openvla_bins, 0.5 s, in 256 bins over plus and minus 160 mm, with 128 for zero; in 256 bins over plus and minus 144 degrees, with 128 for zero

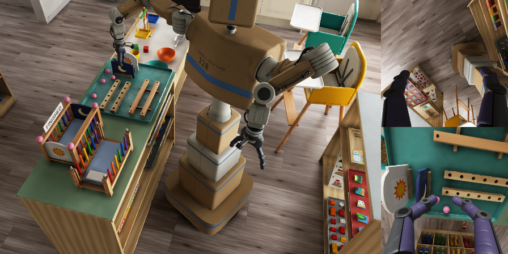R -412 -393 1977, -5 65 76, -15 75 -65, 26, tips 0 -21 146, 0 21 147. L 219 109 1266, -3 65 76, -72 -54 43, 126, tips 0 75 146, 0 -74 147. Base. Camera 1439, 4 -65 -76

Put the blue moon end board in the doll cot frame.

120 91 163 128 132 132 52 128 128 128 128 128 128 128 128 128 128 128 128 255 128 128 128 128 128 128 128 128 128
